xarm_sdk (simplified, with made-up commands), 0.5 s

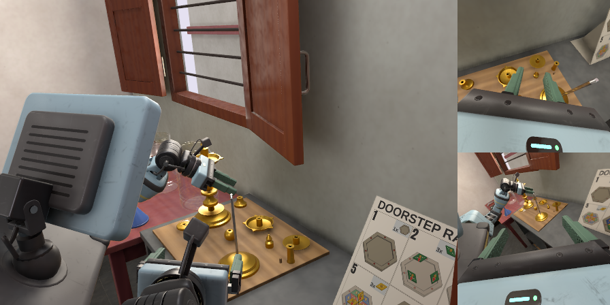R 405 -57 361, 20 94 -28, 96 -24 -11, 110. L 518 498 221, 82 -4 -57, -14 -98 -13, 41. Base. Camera 420 -587 718, 9 94 -34, 99 -12 -9
right.set_servo_cartesian([404.8, -56.6, 360.9, -158.0, -72.7, 54.8])
right.set_gripper_position(850)
left.set_servo_cartesian([517.9, 498.1, 221.0, -167.4, -54.0, -18.6])
left.set_gripper_position(320)
base.move(0.0, 0.0, 0.0)

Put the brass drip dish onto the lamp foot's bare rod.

right.set_servo_cartesian([404.8, -56.7, 360.9, -157.9, -72.7, 54.8])
left.set_servo_cartesian([577.3, 494.6, 121.2, -178.1, -44.7, -7.4])
